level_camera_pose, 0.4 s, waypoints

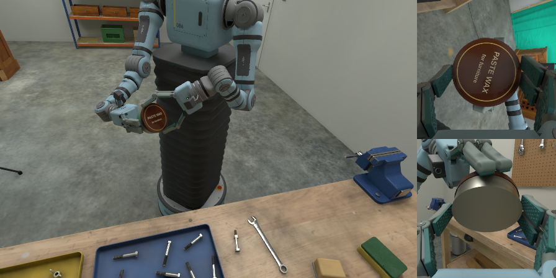R -154 402 577, 84 -25 -49, -51 -4 -86, 95. L -133 387 569, -82 54 -19, -56 -81 16, 95. Camera 606, 5 63 78, 100 -8 0
R462600394584475451449496414095 L467597392418554481444419516095

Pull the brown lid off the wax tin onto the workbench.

R462600394584475451449496414078 L467596392418554481444419516078
